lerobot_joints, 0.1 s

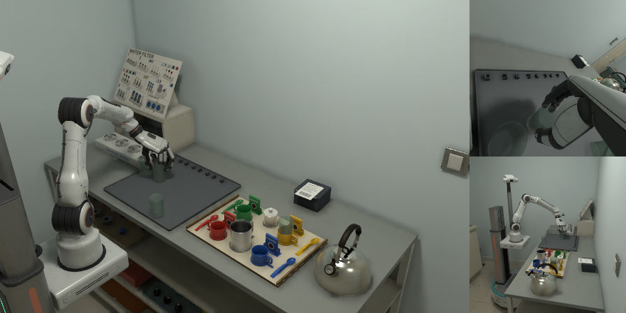R joints -33 19 102 -62 73 84, 600 198 82, -1 0 -100, 65 -76 -1, 51, tips 21 28 177, 34 100 179, 9 101 178, -14 57 94, -30 55 84. Torso joints 459. Base. Camera -514 -1250 1113, 66 58 -48, 66 -75 -1
{"j1.pos": -33.0, "j2.pos": 18.7, "j3.pos": 102.2, "j4.pos": -62.5, "j5.pos": 72.5, "j6.pos": 84.1, "grip.pos": 37, "thumb_x.pos": 21.4, "thumb_y.pos": 28.4, "thumb_z.pos": 177.4, "index_x.pos": 33.6, "index_y.pos": 100.4, "index_z.pos": 178.5, "middle_x.pos": 9.0, "middle_y.pos": 101.0, "middle_z.pos": 178.1, "ring_x.pos": -13.8, "ring_y.pos": 57.2, "ring_z.pos": 93.6, "little_x.pos": -30.1, "little_y.pos": 55.4, "little_z.pos": 84.5, "t1.pos": 458.6, "forward.pos": 0.0, "left.pos": 0.0, "turn_left.pos": 0.0}

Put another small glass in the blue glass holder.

{"j1.pos": -33.0, "j2.pos": 18.7, "j3.pos": 102.2, "j4.pos": -62.5, "j5.pos": 72.5, "j6.pos": 84.2, "grip.pos": 26, "thumb_x.pos": 22.4, "thumb_y.pos": 37.4, "thumb_z.pos": 175.3, "index_x.pos": 33.6, "index_y.pos": 97.4, "index_z.pos": 177.5, "middle_x.pos": 9.0, "middle_y.pos": 99.0, "middle_z.pos": 177.1, "ring_x.pos": -13.8, "ring_y.pos": 57.2, "ring_z.pos": 89.6, "little_x.pos": -30.1, "little_y.pos": 55.4, "little_z.pos": 80.5, "t1.pos": 458.6, "forward.pos": 0.0, "left.pos": -0.2, "turn_left.pos": 0.0}
